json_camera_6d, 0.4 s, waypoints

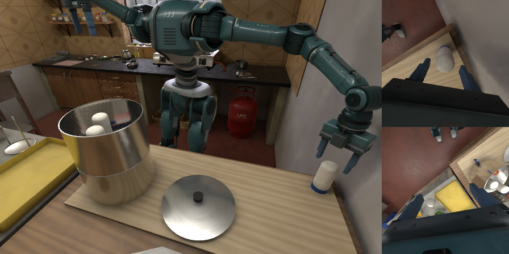R -395 -359 709, 2 85 53, 74 34 -57, 110. L 436 106 581, 2 85 53, 50 45 -74, 70. Base. Camera 542, -2 -85 -53
{"right": {"position": [-0.395, -0.359, 0.709], "rotation": [0.668, -0.409, 0.622, 0.744, 0.343, -0.574], "gripper": 0.110}, "left": {"position": [0.436, 0.106, 0.581], "rotation": [0.865, -0.282, 0.416, 0.502, 0.453, -0.737], "gripper": 0.070}, "base": [0.000, 0.000, 0.000]}

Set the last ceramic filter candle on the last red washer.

{"right": {"position": [-0.395, -0.359, 0.709], "rotation": [0.668, -0.409, 0.621, 0.744, 0.343, -0.574], "gripper": 0.110}, "left": {"position": [0.436, 0.140, 0.602], "rotation": [0.869, -0.282, 0.406, 0.494, 0.449, -0.745], "gripper": 0.070}, "base": [0.000, 0.000, 0.000]}
